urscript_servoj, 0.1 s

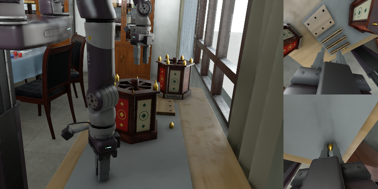R joints 24 62 40 75 8 3 -62, 363 -321 26, -1 1 -100, 51 -86 -2, 17. L joints 5 26 40 92 1 23 -50, 423 219 232, -1 -1 -100, -70 -71 1, 40. Torso joints 952. Base. Camera 497 -927 471, -5 94 -32, 100 7 4
servoj([0.4165, 1.0907, 0.7043, 1.3107, 0.1364, 0.0493, -1.0901]) # right
rq_move(209) # right
servoj([0.0885, 0.4493, 0.6954, 1.6010, 0.0132, 0.4021, -0.8790]) # left
rq_move(146) # left
set_torso([0.952])
set_base([0.000, 0.000, 0.0000])

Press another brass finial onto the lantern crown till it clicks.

servoj([0.4162, 1.0904, 0.7039, 1.3124, 0.1349, 0.0479, -1.0885]) # right
rq_move(233) # right
set_base([0.000, 0.000, 0.0004])
